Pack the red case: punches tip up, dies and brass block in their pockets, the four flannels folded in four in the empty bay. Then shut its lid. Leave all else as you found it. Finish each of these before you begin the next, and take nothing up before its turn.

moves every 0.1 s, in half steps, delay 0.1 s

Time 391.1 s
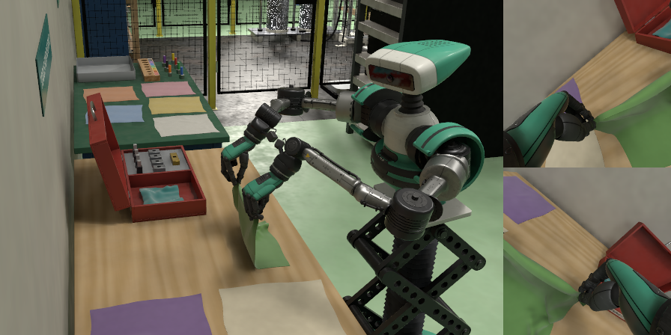C524 R489696653500600500404500473000t515536626i523548625m506548625r490543556l478542551e535660743 L504696598500600500597500526000t521456624i522444627m505465617r490457556l478458551e593665551

R459526489 L461526489
R459526491 L459526489
R461526491 L459526489
R465524490 L465522490
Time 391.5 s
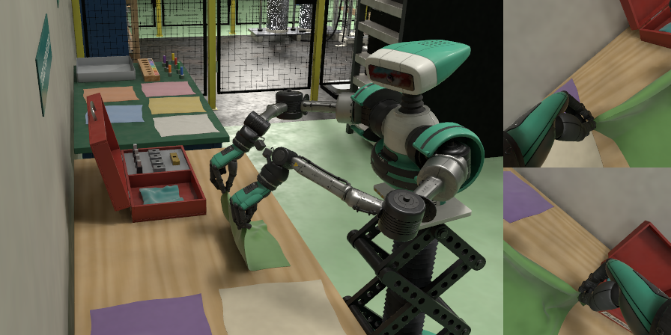C524 R481702651500600500404500473000t515536626i523548625m506548625r490543556l478542551e534662739 L496702596500600500597500526000t521456624i522444627m505465617r490457556l478458551e590667554

R471518493 L471518493
R479512493 L479512495
R484508496 L484508496
R492504498 L493504496
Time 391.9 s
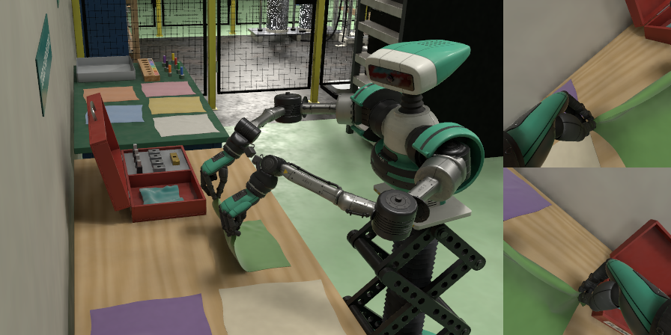C524 R475706649500600500404500473000t515536626i523548625m506548625r490543556l478542551e533664736 L490706595500600500597500526000t521456624i522444627m505465617r490457556l478458551e587669557

hold
hold
hold
hold
hold
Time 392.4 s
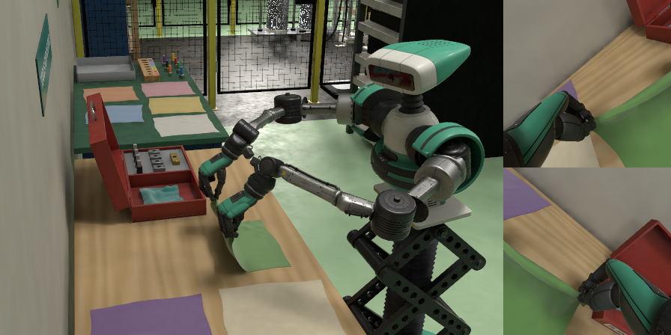C524 R474707649500600500404500473000t515536626i523548625m506548625r490543556l478542551e533664735 L489707594500600500597500526000t521456624i522444627m505465617r490457556l478458551e586669557

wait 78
R509500504 L509498504
R519500506 L521500509
R530502511 L534500514500498500500e516496485
R538506515 L544502516e520496482
R542512516500498498500 L547508517
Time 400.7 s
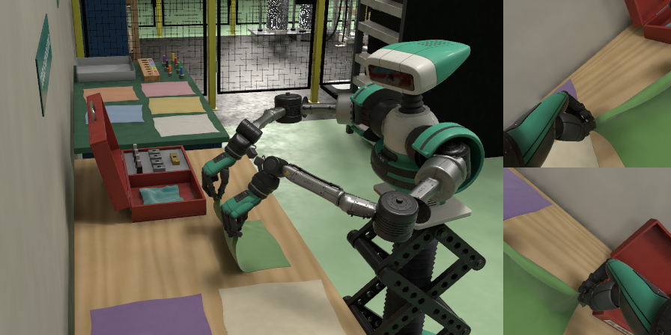C524 R477707650500600500404500473000t515536626i523548625m506548625r490543556l478542551e534664737 L493707596500600500596500527000t521456624i522444627m505465617r490457556l478458551e588669556

R540518515 L545514517
R538522515502498498500 L544522516500498498500
R536524512502498500500 L542524516502496498500
R536526512500496500500 L542526514
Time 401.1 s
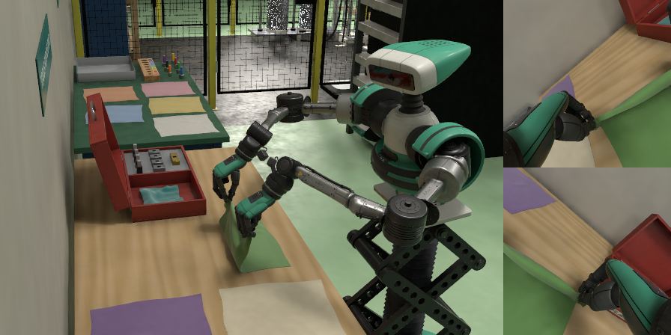C524 R484710653500600500404500473000t515536626i523548625m506548625r490543556l478542551e536666743 L501709599499600500596501527000t521456624i522444627m505465617r490457556l478458551e592670552

R536528512 L542526514500496500500
R534528514500496500500 L540528513
R534528512 L540530515
R532530511 L538532513500498498500
